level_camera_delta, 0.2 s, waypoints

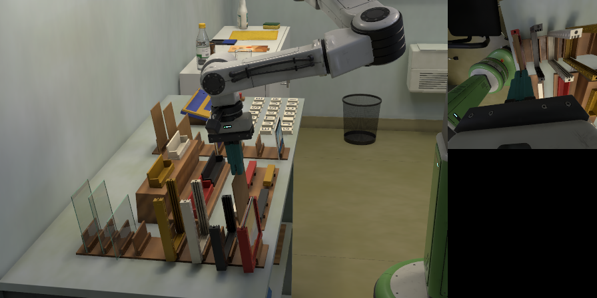R 15 553 1291, 14 99 -3, -98 14 17, 2. Base. Camera 778, -1 37 93, 100 3 0

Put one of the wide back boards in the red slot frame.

R501505500500500500501 B500500500
